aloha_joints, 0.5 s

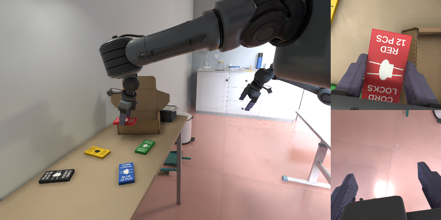R joints 27 19 -18 88 -75 -63 13, 577 -173 103, 40 14 -90, 91 -19 37, 94. L joints 41 71 -50 84 -69 -27 -22, 484 577 120, 22 22 -95, 90 -42 11, 55. Torso joints 465. Base. Camera -367 557 478, 91 -20 -35, -23 -97 -2
[0.714, 1.239, -0.867, 1.458, -1.196, -0.477, -0.389, 0.58, 0.477, 0.323, -0.313, 1.529, -1.305, -1.092, 0.226, 1.00, 0.465, 0.000, 0.000, 0.000]

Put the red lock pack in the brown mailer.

[0.936, 0.900, -0.897, 1.083, -1.265, -0.630, -0.407, 0.55, 0.476, 0.323, -0.312, 1.530, -1.307, -1.092, 0.228, 1.00, 0.465, 0.000, 0.000, 0.000]
